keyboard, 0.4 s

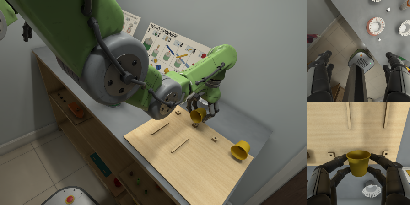R 253 485 547, 0 100 0, -70 0 72, 49, tips 18 -33 146, 18 33 147, -18 28 146, -18 -28 146. L -426 334 771, 0 100 0, 100 0 8, 126, tips 18 74 147, 18 -74 147, -18 -74 147, -18 74 147. Base. Camera 568, 8 63 77, 99 -12 0

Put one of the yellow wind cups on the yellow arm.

R> a18 r64 w8 q2 x3
